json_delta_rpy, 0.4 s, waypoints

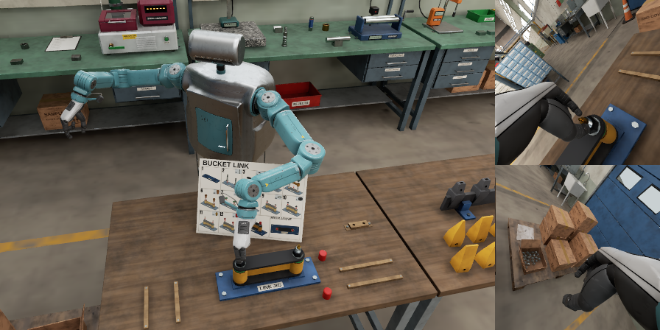R 521 -423 272, 0 0 -100, 99 -14 0, 26, tips 15 19 124, 15 75 125, 6 44 74. L 584 450 159, 0 0 -100, -87 -49 0, 10, tips 15 -29 124, 15 -65 126, 6 -43 74. Base. Camera 1197 863 1118, -66 -42 -62, -55 83 2

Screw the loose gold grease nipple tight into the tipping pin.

{"right": {"position": {"x": 0.1, "y": 0.0, "z": 0.0}, "thumb": {"thumb_x": 0.0, "thumb_y": 0.4, "thumb_z": 0.0}, "index": {"index_x": 0.0, "index_y": -0.1, "index_z": 0.0}, "middle": {"middle_x": 0.0, "middle_y": 0.1, "middle_z": 0.2}}, "left": {"position": {"x": -0.5, "y": 0.3, "z": 0.0}, "rotation": {"roll": -0.1, "pitch": 0.0, "yaw": 19.9}, "grip": 0.07, "thumb": {"thumb_x": 0.0, "thumb_y": -3.0, "thumb_z": 0.0}, "index": {"index_x": 1.0, "index_y": 4.1, "index_z": 0.0}, "middle": {"middle_x": -0.2, "middle_y": -0.1, "middle_z": -0.1}}, "base": {"forward": 0.0, "left": 0.1, "turn_left": 0.0}}
